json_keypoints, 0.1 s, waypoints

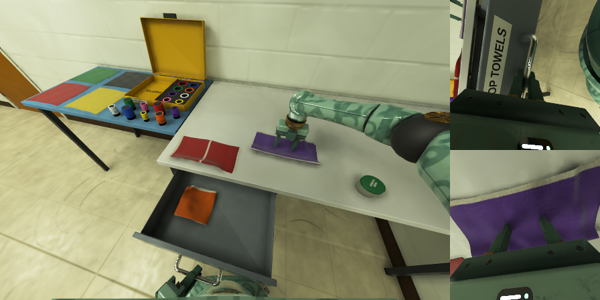R 625 -263 815, 0 0 -100, -31 -95 0, 59. L 195 87 697, 66 -55 -51, -53 14 -84, 12. Base. Head 0 49. Camera 173 0 1300, 66 0 -75, 0 -100 0
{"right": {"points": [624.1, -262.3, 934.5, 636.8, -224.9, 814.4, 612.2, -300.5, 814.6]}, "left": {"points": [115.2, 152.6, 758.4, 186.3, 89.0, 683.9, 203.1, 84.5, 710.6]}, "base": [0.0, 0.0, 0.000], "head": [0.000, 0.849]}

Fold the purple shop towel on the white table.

{"right": {"points": [625.1, -262.0, 931.9, 637.2, -224.8, 811.7, 612.6, -300.4, 812.2]}, "left": {"points": [115.2, 151.1, 760.3, 189.0, 87.5, 689.5, 199.7, 84.5, 706.2]}, "base": [-0.2, 0.1, 0.000], "head": [-0.017, 0.847]}
